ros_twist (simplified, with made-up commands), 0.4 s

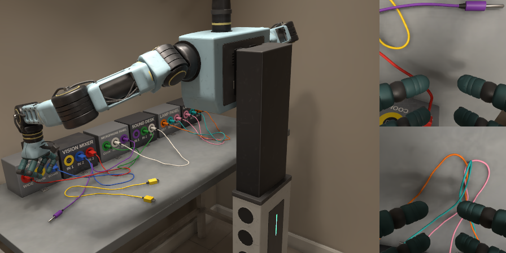R 329 -369 142, 0 0 -100, -25 97 0, 24, tips 19 -20 109, 19 20 109, -19 20 109, -19 -20 109. L 449 474 98, 0 1 -100, -34 94 1, 24, tips 19 20 109, 19 -19 108, -19 -20 109, -19 19 108. Base. Camera -644 978 641, 62 -71 -33, -77 -64 -4

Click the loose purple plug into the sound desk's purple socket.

right_twist: {linear: {x: 0.001, y: 0.000, z: 0.000}, angular: {x: 0.00, y: 0.00, z: 0.00}}
right_gripper: {position: 0.025}
right_thumb: {thumb_x: 0.000, thumb_y: 0.000, thumb_z: 0.000}
right_index: {index_x: 0.000, index_y: 0.000, index_z: 0.000}
right_middle: {middle_x: 0.000, middle_y: 0.000, middle_z: 0.000}
right_ring: {ring_x: 0.000, ring_y: 0.000, ring_z: 0.000}
left_twist: {linear: {x: -0.105, y: -0.009, z: -0.006}, angular: {x: -0.01, y: 0.01, z: 1.81}}
left_gripper: {position: 0.024}
left_thumb: {thumb_x: 0.000, thumb_y: 0.000, thumb_z: 0.000}
left_index: {index_x: 0.000, index_y: -0.003, index_z: 0.003}
left_middle: {middle_x: 0.000, middle_y: -0.003, middle_z: 0.003}
left_ring: {ring_x: 0.000, ring_y: 0.004, ring_z: 0.003}
cmd_vel: {linear: {x: 0.000, y: 0.000}, angular: {z: 0.000}}
